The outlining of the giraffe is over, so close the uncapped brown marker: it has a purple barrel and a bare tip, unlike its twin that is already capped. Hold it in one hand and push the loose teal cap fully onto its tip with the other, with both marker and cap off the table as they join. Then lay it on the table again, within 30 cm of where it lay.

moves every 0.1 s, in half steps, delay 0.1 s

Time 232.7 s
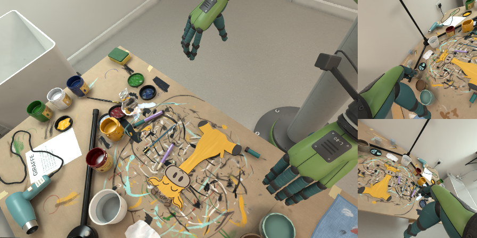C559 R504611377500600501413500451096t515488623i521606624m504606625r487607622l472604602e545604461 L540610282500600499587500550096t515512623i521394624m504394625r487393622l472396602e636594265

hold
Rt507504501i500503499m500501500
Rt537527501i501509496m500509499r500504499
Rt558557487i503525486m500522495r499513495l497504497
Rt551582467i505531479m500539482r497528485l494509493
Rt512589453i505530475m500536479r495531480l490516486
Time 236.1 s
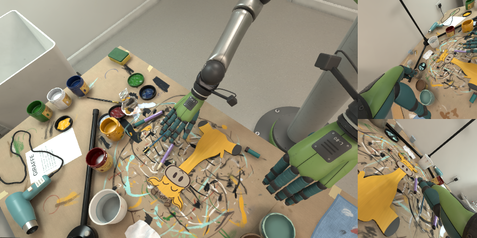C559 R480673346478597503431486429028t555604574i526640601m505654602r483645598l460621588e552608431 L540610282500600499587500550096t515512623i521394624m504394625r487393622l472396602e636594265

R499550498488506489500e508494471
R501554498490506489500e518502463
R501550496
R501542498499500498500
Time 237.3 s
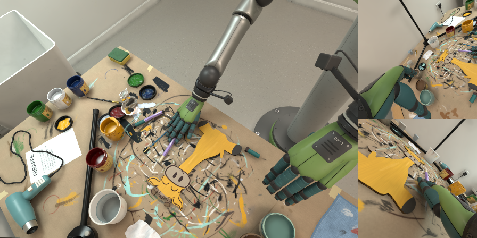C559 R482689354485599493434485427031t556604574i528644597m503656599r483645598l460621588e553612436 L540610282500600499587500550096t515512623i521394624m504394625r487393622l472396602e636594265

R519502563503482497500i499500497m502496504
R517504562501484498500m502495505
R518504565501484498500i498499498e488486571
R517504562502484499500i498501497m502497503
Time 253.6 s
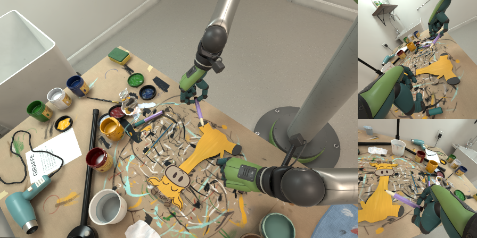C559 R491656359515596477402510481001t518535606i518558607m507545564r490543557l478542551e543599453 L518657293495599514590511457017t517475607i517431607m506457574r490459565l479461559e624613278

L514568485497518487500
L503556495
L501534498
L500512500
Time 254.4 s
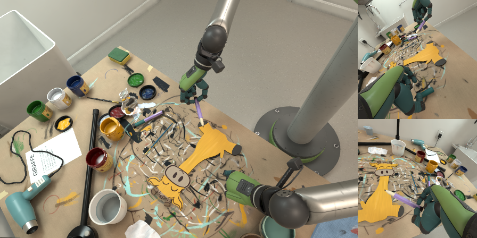C559 R491656359515596477402510481001t518535606i518558607m507545564r490543557l478542551e543599453 L522671288507599512583500445017t517475607i517431607m506457574r490459566l479461560e618614281

L506532493495500503500
L503536495495500503500
L503536497
L502532499498500501500
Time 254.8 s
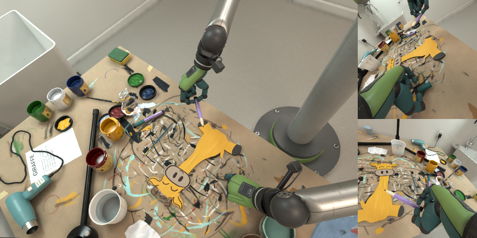C559 R491656359515596477402510481001t518535606i518558607m507545564r490543557l478542551e543599453 L523679287505600508584500445017t517475607i517431607m506457574r490459566l479461560e620616282

L500524500
Rt500505499i502493496m500500499r499501499l500500499 L500516500
L500510500
R500500500
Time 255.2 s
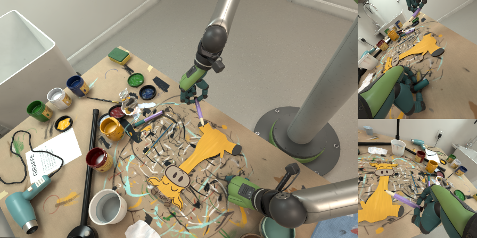C559 R491656359515596477402510481001t518535606i519557607m507545563r490543556l478542551e543599453 L523682287505600507584500445017t518476606i517431607m506457574r490459566l479461560e619618284

hold
hold
L502506501t499497500i500502500
L502504501t500495500i500504500
Li500505500
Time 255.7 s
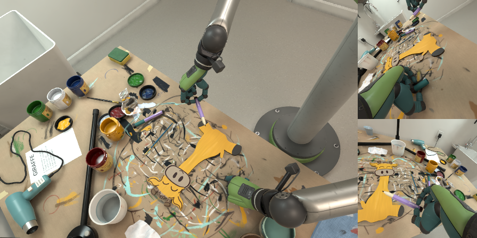C559 R491656359515596477402510481001t517535607i520557607m507545563r490543556l478542551e543599453 L523682286505600507584500445016t518475606i517431607m506457573r490459566l479461560e619618284

Li500504500
Lt500498500i501504500
Li501505500
Lt500498500
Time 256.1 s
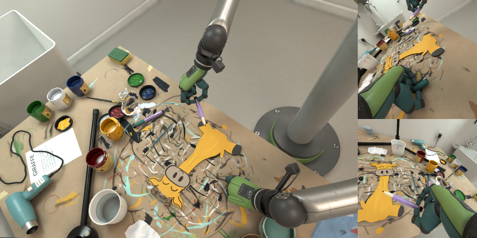C559 R491656359515596477402510481001t517535607i520557607m507545563r490543556l478542551e543599453 L523682286505600507584500445009t518471606i518436607m506457573r490459566l479461560e619618284

Rt501506497i500495497 Lt500497500i500504500
Lt500496500i500504500
Lt500501500i500504500
Lt500499499i500501499
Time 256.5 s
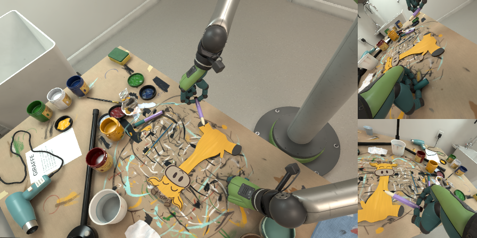C559 R491656359515596477402510481001t518535607i519557607m507545563r490543556l478542551e543599453 L523682286504600507584500445004t518468606i518441608m506457574r490459566l479461560e619618284

Lt501496498i501504498m500500498r500500498l500500498
Lt501491496i501507496m500500497r500500497
Lt501491496m500500497l501500497
L502500501i501508496m500500497r500500497
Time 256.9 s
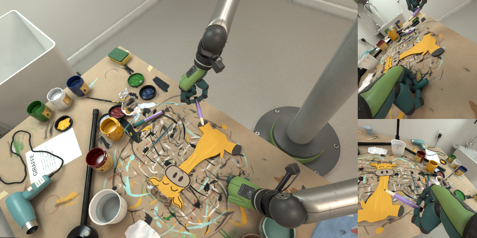C559 R491656359515596477402510481001t518535607i519557607m507545563r490543556l478542551e543599453 L523682286504600507584500445003t518467606i518442607m507457572r490459565l479461558e619618284

L502490501500498500500i502508496m500500497r500500497l501499497
L502476501502498501500t501491496i502510495m500500497
L500460500501498502500m500500497r500500497l500500498
L500446500501496502500m500500497l500500498
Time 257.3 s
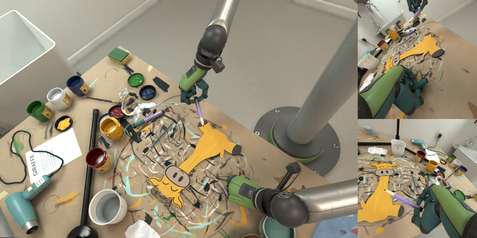C559 R491656359515596477402510481001t518535607i519557607m507545563r490543556l478542551e543599453 L523680287504600508584500446001t518466605i519442607m507457568r490459561l479460555e620617283

L500432500503496503500m500500497r500500497l500500498
L498420501505494505500
L488420513507484512500t500491496i502511495m500499498r499499498l500499498
L477426525511474520500e533492486
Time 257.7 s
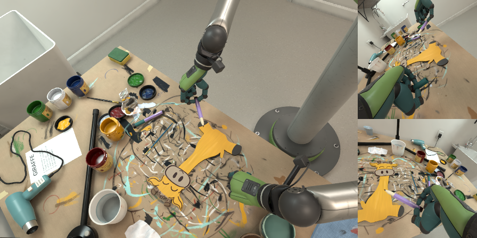C559 R491656359515596477402510480001t518535607i519557607m507545563r490543556l478542551e543599453 L523666287501600509586504449001t518466605i519442607m507456565r491460558l479460553e624614278

L465454540513466528500
L456480551512460534500t501491496m500499499r500499499l500499499
L452498558511458536500
L450500559509458537500
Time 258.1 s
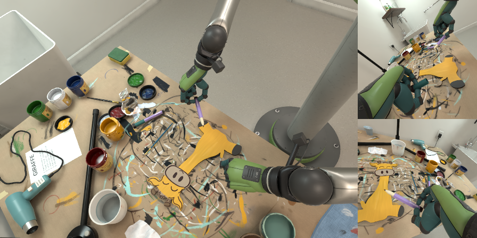C559 R491656359515596477402510480001t518535607i519557607m507545563r490543556l478542551e543599453 L515655295479597515593524472002t517466605i519442608m507455563r490459557l478459552e631616278

L451502562505460538500r500498499e509596601
L451502560502460540500
L458504557499462535500
L468504552497468528500
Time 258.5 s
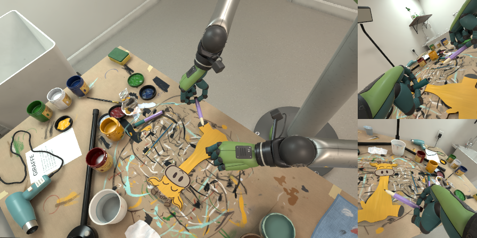C559 R491656359515596477402510481001t518535607i519557607m507545563r490543556l478542551e543599453 L503655307449586509586551501002t517466606i519442608m507455563r490457556l478458551e632634298

L480504546497476520500
L488504540497484512500
L494502523497492505500
hold
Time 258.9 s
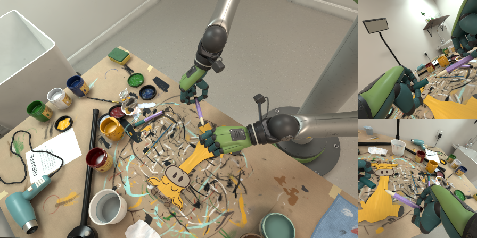C559 R491656359515596477402510481001t518535607i519557607m507545563r490543556l478542551e543599453 L498655317436577498576563514002t517466606i519442608m507455563r490457556l478458551e630646327

L500502500
L499502502
Rr500499503
Rr500499504
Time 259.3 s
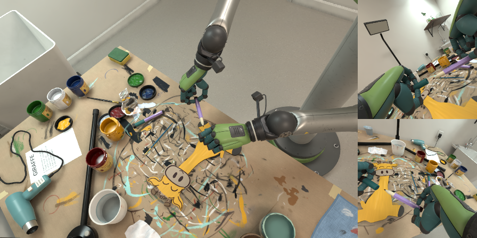C559 R491656359515596477402510481001t518535607i519557607m507545563r490543556l478542551e543599453 L497655318436577496575564515002t517466606i519442608m507455563r490457556l478458551e630646329

Rr500499504
Rr499499505
Rr498500505
Rr498500505
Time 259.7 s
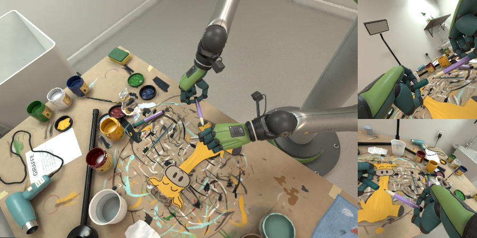C559 R491656359515596477402510481001t518535607i519557607m507545563r489542560l478542551e543599453 L497655318436577496575564515002t517466606i519442608m507455563r490457556l478458551e630646330

Rr499500505
Rr500500505
Rr500501505
Rr500501505
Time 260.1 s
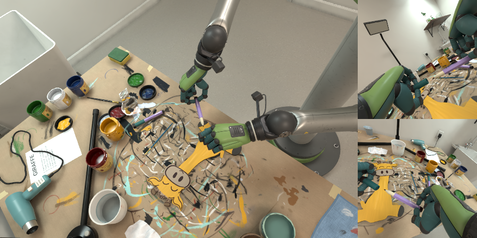C559 R491656359515596477402510481001t518535607i519557607m507545563r488542567l477542551e543599453 L497655318436577496575564515002t517466606i519442608m507455563r490457556l478458551e630646330

Rr500501505
Rr500501505
hold
Lt502491497i502511493r499501503
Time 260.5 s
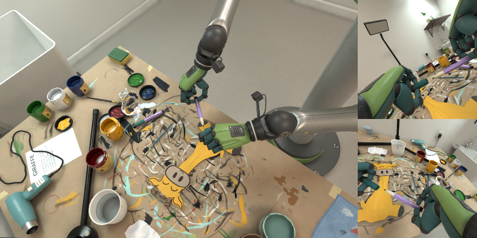C559 R491656359515596477402510481001t518535607i519557607m507545563r488543573l478542551e543599453 L497655318436577496575564515002t517466606i519442608m507455563r490457556l478458551e630646330

hold
Lr499501504
Lt502491496r499501504
Li500510494r499501504
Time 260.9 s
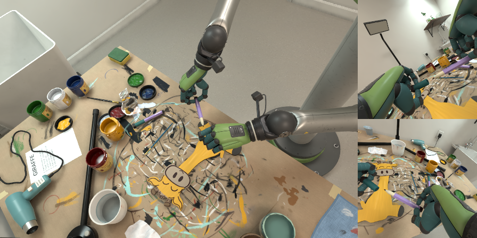C559 R491656359515596477402510481001t518535607i519557607m507545563r488544575l478542551e543599453 L497655318436577496575564515002t517466606i521443607m507455563r489458559l478458551e630646330

Lr499500504
Lr499500504
Lr499500504
Lr499500504
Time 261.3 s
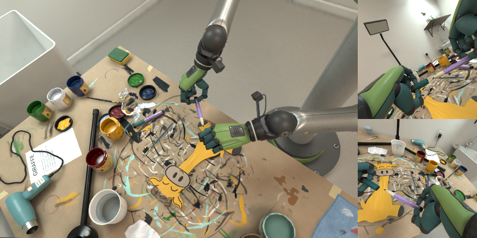C559 R491656359515596477402510481001t518535607i519557607m507545563r488544575l478542551e543599453 L497655318436577496575564515002t518466606i519443607m507455563r488458563l478458551e630646330

Lr500500504
Lr500499504
Lr500499504
hold
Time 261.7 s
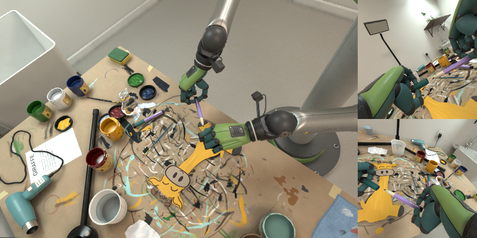C559 R491656359515596477402510481001t518535607i519557607m507545563r488544575l478542551e543599453 L497655318436577496575564515002t518466606i519443607m507455563r488458568l478458551e630646330

Rr500503507 L500500500500498500500r500498507
R499498502502500499500 L498500506498494501500r500498507
R498494506502498499500r500503507 L497500510496488501500r500498507
R498494508502496501500r500504507 L497500512494484500500r500497507
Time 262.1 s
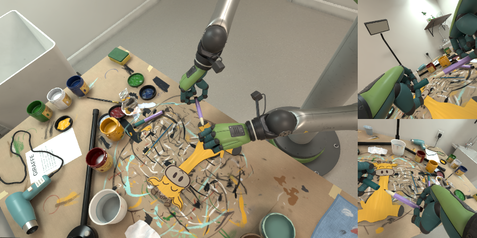C559 R491656359515596478402511481001t518535607i519557607m507545563r488546580l478542551e543598453 L497655318436576495575564516002t518466606i519443607m507455563r488456575l478458551e630647332

R498494508502496501500r500504507 L499500510494484498500r500497507e491502566
R499498504502498501500r500505506 L500502506r500496507e495500534
Le499500512
R500500500
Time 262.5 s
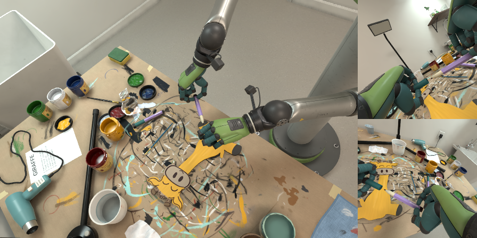C559 R491655361515597479403511479001t518535607i519557607m506545563r488550588l478542551e542597454 L497655320437576486574565521002t518466606i519443607m507455563r488453583l479458551e628648345

hold
Rr501495501
hold
Rr501495501
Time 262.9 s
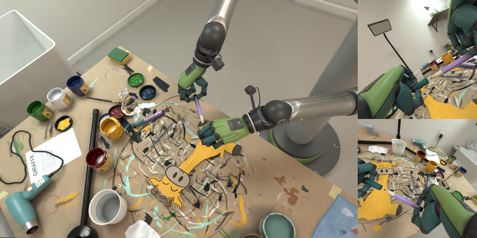C559 R491655361515597480403511479001t518535607i519557607m506545563r488550590l478542551e542597454 L497656320437576486574565521002t518466606i519443607m507455563r488451585l479458551e628648345

Rr501494500
Rr501494500
Rr500494500
hold
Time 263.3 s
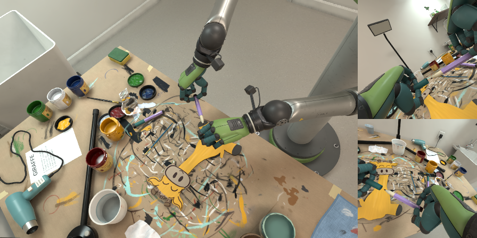C559 R491655361515597480403511479001t518535607i519557607m506545563r490542591l478542551e542597454 L497656320437576486574565521002t518466606i519443607m507455563r488451585l479458551e628648345

hold
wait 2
Rr501496501
hold
Rr501497501
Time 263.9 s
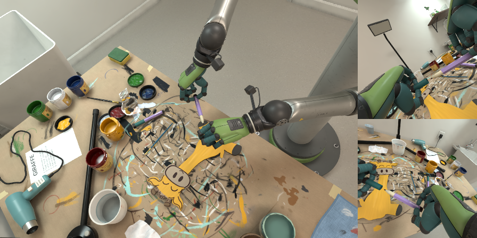C559 R491655361515597480403511479001t518535607i519557607m506545563r489539591l478542551e542597454 L497656320437576486574565521002t518466606i519443607m507455563r488451585l479458551e628648345

Rr500499503
Rr500500504
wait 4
Rr500501504
hold
Rr500501504
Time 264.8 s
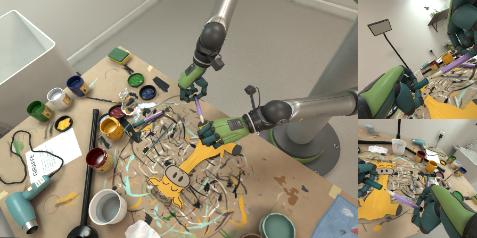C559 R491655361515597480403511479001t518535607i519557607m506545563r490537598l478542551e542597454 L497656320437576486574565521002t518466606i519443607m507455563r488451585l479458551e628648345

Rr500501504
hold
Rr500501504
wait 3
Lr501505500
hold
Lr501505500
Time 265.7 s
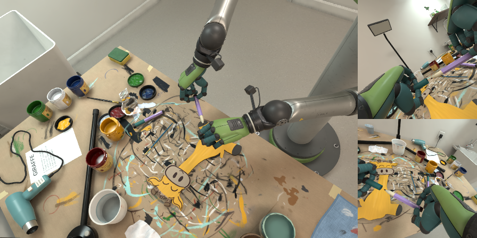C559 R491655361515597480403511479001t518535607i519557607m506545563r490539605l478542551e542597454 L497656320437576486574565521002t518466606i519443607m507455563r488452586l479458551e628648345

Lr501505500
Lr501505500
Lr501505500
hold
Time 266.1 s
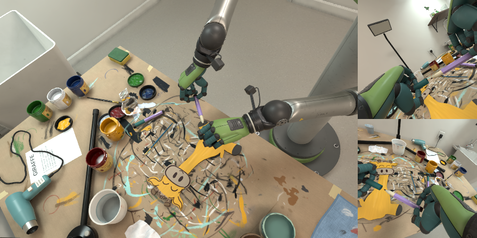C559 R491655361515597480403511479001t518535607i519557607m506545563r490539605l478542551e542597454 L497656320437576486574565521002t518466606i519443607m507455563r489459586l479458551e628648345

hold
hold
Lr500500504
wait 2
Lr500500504
hold
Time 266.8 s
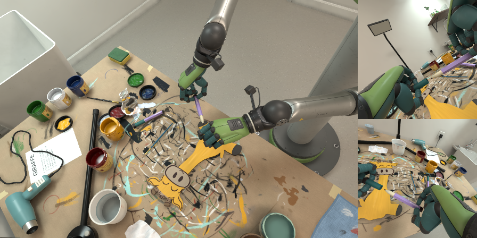C559 R491655361515597480403511479001t518535607i519557607m506545563r490539605l478542551e542597454 L497656320437576486574565521002t518466606i519443607m507455563r490462591l479458551e628648345

Lr500500504
hold
hold
hold
Lr500501503
hold
Lr500501503
Lr500500503
Lr500500504
Lr500499504
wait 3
Lr500499504
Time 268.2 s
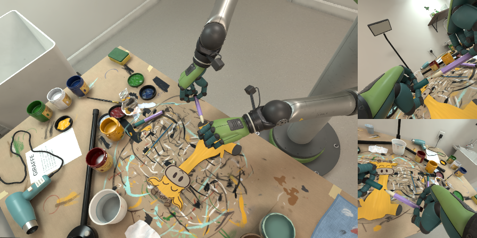C559 R491655361515597480403511479001t518535607i519557607m506545563r490539605l478542551e542597454 L497656320437576486574565521002t518466606i519443607m507455563r490462602l479458551e628648345

hold
Lr500499504
Lr500499503
hold
hold
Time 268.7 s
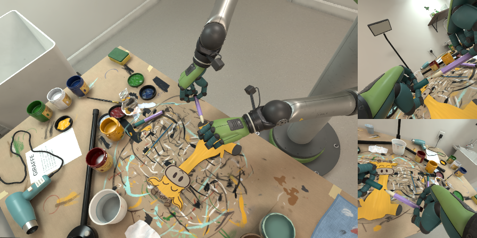C559 R491655361515597480403511479001t518535607i519557607m506545563r490539605l478542551e542597454 L497656320437576486574565521002t518466606i519443607m507455563r490461607l479458551e628648345

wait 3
L496500507500502500500
L493502513500506500500
L493500519
L494500521e499500504
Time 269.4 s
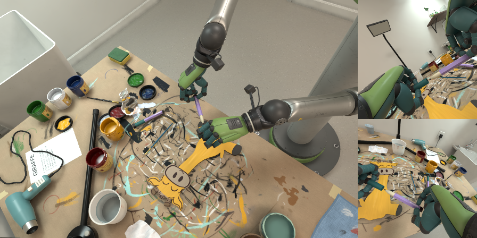C559 R491655361515597480403511479001t518535607i519557607m506545563r490539605l478542551e542597454 L496656322437576487574565519002t518466606i519443607m507455563r490460608l479458551e628648344

R500500500 L495498528e498500508
L495500526e497500510
L495500526e496500514
L495500526e497500512
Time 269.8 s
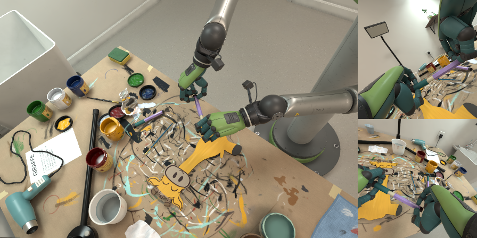C559 R491655361515597480403511479001t518535607i519557607m506545563r490539605l478542551e542597454 L495656326437576487574565519002t518466606i519443607m507455563r490460608l479458551e627647346

L496500524e497500510
L497500520e498500508
L497500518e498500506
L496498522e497500505
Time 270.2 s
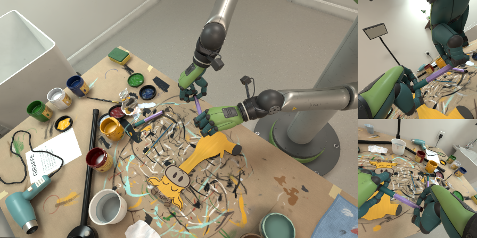C559 R490655361515597480403511479001t517535607i519557607m506545563r490539605l478542551e542597454 L494656331437576487574565519002t518466606i519443607m507455563r490460608l479458551e627647348

L496498524e496500507
L496498524e496500509
Rr499502504 L495500526e496498509
L496500524e496498509
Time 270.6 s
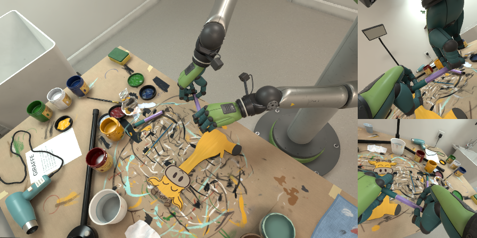C559 R490655362515597480403511479001t517535607i519557607m506545563r490539605l478542551e542597455 L494655335437576487574565519001t517465606i519445606m507455562r490460608l479458551e626647348

L495500526i501507495r500499500e496500507
Rr499502504 L495500526e496500507
Li501506496r500500498
Rr499503504 Lt502494496i501503498r500502497
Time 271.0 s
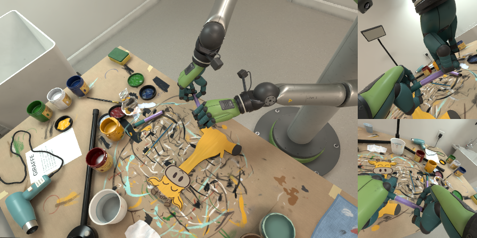C559 R490655362515597480403511479001t517535607i519558607m506545563r490540608l478542551e542597455 L493656338437576487574565518000t518464606i520449604m507454561r489459609l479458551e626647349

Lr500501499
hold
hold
L501498498
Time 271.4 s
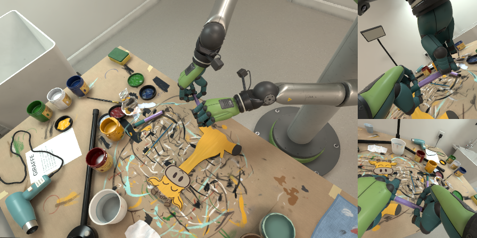C559 R490655361515597480403511479001t517535607i519557607m506545563r489541610l478542551e542597455 L493656339437576487574565518000t518464606i520449604m507454561r490460608l479458551e626647349

L502498492e503500482
Rr500499497 L502500494e503500482
Le502500492
Rr500499497
